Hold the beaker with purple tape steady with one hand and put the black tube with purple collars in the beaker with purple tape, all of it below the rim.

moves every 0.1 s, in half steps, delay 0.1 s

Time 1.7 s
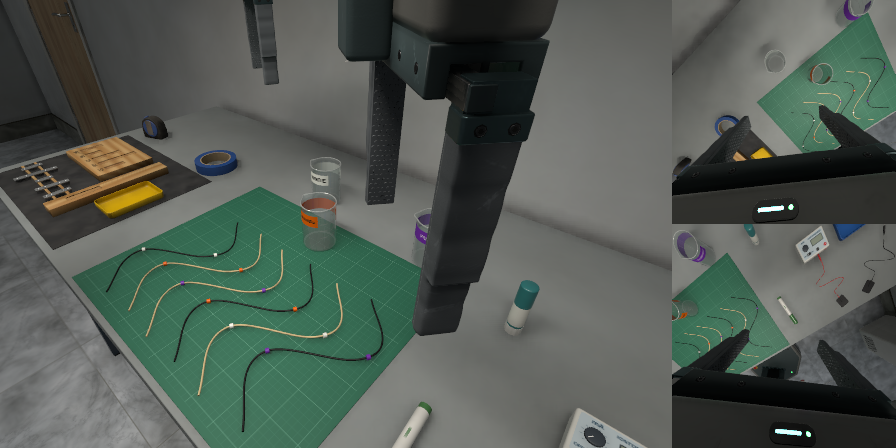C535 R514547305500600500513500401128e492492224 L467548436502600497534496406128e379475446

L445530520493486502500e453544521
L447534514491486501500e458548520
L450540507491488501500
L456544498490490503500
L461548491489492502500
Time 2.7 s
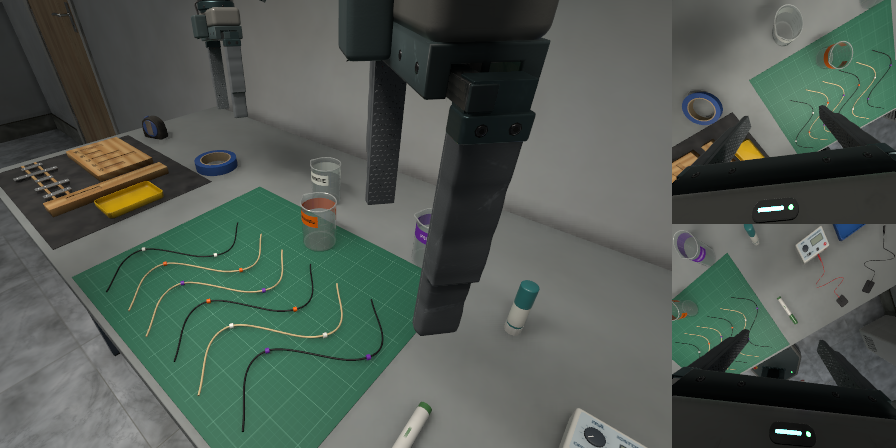C535 R514546305500600500513500401128e492492224 L450567436502598482548483414128e363500454

L498550444487504501500e515584512
L505546438489506502500e528588511
L511544432489510502500
Re500502504 L517540427491512501500e545586506
L520534424492514499500e551578502
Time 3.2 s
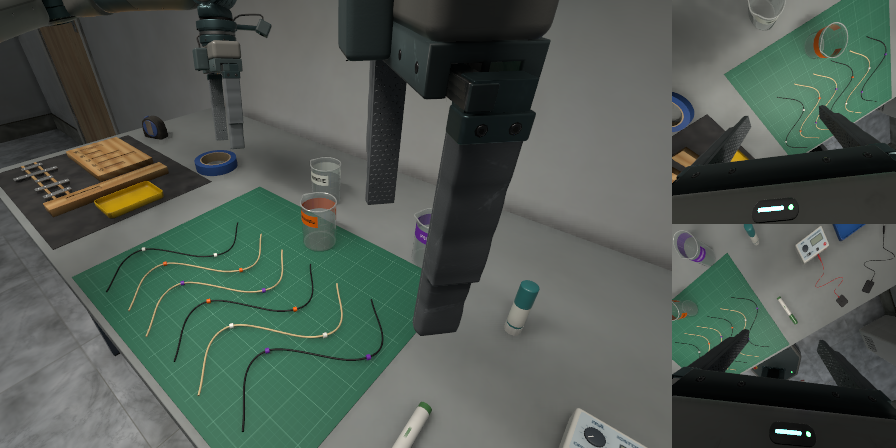C535 R514546305500600500513500401128e492492224 L450578424500596473545476414128e366517457

L526526420494514500500e558572501
L528522416496516499500e565566497
L529516419498518499500e571554495
L528510421499518497500e576542491
L528504421501520498500e576532491
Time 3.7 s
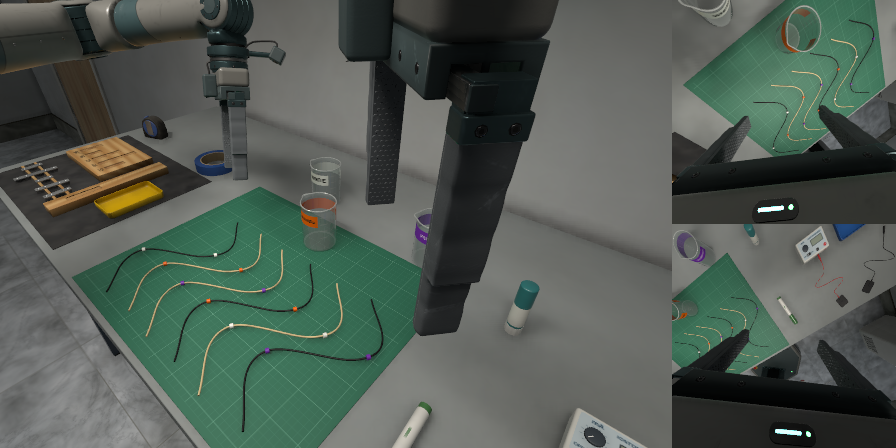C535 R514546305500600500513500401128e492492224 L456585407497595469535472411128e378532456

L528500423503520497500e580524488
L526496426505520498500e580518486
L525494430506520496500e579512483
L523492434508520497500e577504484
L521488440508518495500e573496483
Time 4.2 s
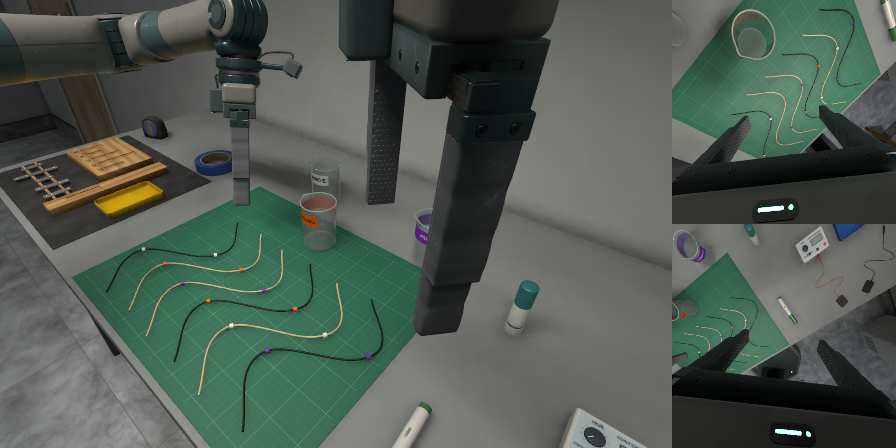C535 R514546305500600500513500401128e492492224 L462586390494596472520474406128e396537454

L519486445510518495500e571490482
L517484449511518494500e571490478
L516484453513518494500e568484479
L513484456513516494500e564480478
L512484462512514496500e557476481
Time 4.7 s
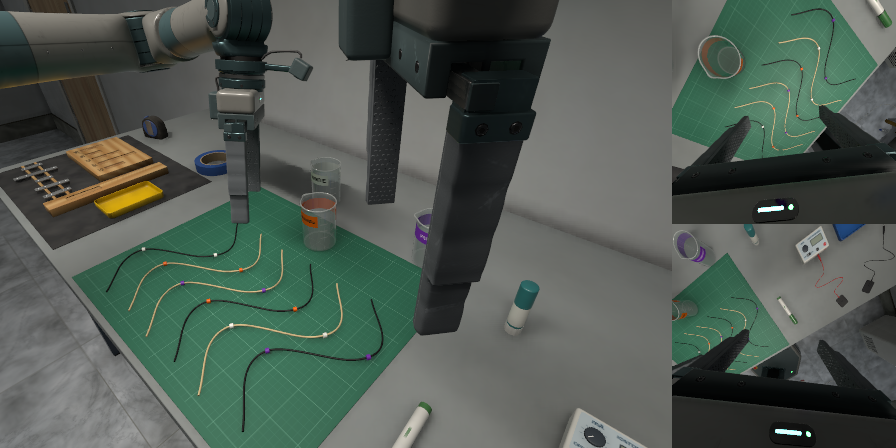C535 R514546305500600500513500401128e492492224 L467583378494598481505481402128e412535449

L510482468512512496500e553476480
L509484471510512495500e546474481
L508484473511512494500e545474479
L507484477511510494500e539478481
L505484481510510495500e534480485
